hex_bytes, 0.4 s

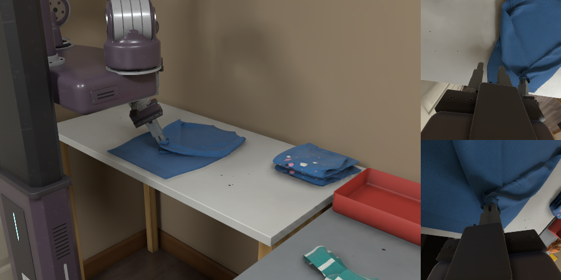R -162 565 1375, 43 90 3, 90 -43 10, 4. L -212 461 1564, 0 100 0, 73 0 -68, 34. Base. Camera 624, 0 38 92, 100 0 0

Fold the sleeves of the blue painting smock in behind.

76B74C86480886574DF45800800800800800800A43800800800
